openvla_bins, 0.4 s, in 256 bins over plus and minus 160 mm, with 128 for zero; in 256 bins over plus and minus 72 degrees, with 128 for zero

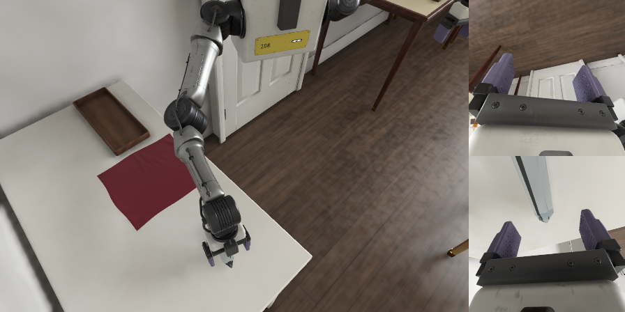R -17 261 804, 7 72 69, 91 -33 25, 94. L 743 -414 993, 0 60 80, -96 22 -16, 94. Base. Camera 860, 0 -60 -80

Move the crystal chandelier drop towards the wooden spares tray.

117 121 147 138 124 130 168 128 128 128 128 128 128 255 128 128 128
